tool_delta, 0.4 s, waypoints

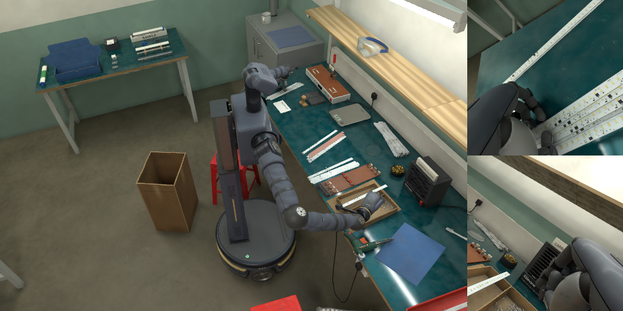R 526 1402 1080, 48 71 52, 47 -71 53, 0, tips 21 44 80, 17 48 124, 6 43 74, -10 41 66, -22 39 60. L 205 1534 2202, 12 98 -16, 57 -20 -80, 6, tips 17 -31 106, 18 -62 107, 6 -43 74, -10 -40 66, -21 -39 60. Base. Camera 2293, -7 70 71, 100 10 0

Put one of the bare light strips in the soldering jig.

R499500500500499501500t500500500i500500500m500500500r500499501l500500500 L500500501500500500496t500498499i500503500m500501500r500500500l500500500 B499500500
